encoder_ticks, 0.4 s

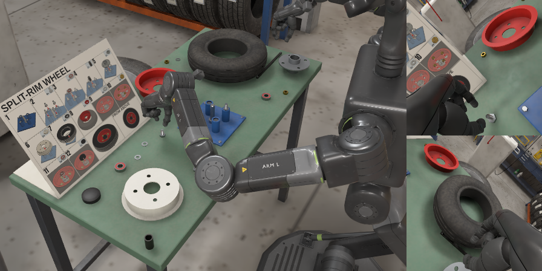R joints 101 100 -79 125 -97 71 -153, 371 -427 167, 0 0 -100, 100 -1 0, 11, tips 15 28 125, 15 65 125, 6 43 73, -10 40 66, -21 39 60. L joints 73 20 -59 80 46 -75 30, 623 55 67, 1 0 -100, -94 34 -1, 11, tips 15 -29 124, 15 -66 126, 6 -43 74, -10 -40 66, -22 -39 60. Torso joints 247. Base. Camera 92 984 940, 29 -69 -66, -92 -38 0
3193,3190,1153,3471,944,2858,307,11,15,28,125,15,65,125,6,43,73,-10,40,66,-21,39,60,2879,2275,1379,2957,2574,1192,2385,11,15,-29,124,15,-66,126,6,-43,74,-10,-40,66,-22,-39,60,247,0,0,2048

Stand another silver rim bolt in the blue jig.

3192,3190,1152,3471,943,2857,307,10,15,28,124,15,65,125,6,43,74,-10,40,66,-21,39,59,2855,2279,1358,2951,2563,1230,2390,11,15,-28,124,15,-66,125,6,-44,74,-10,-40,66,-21,-39,59,247,0,0,2048
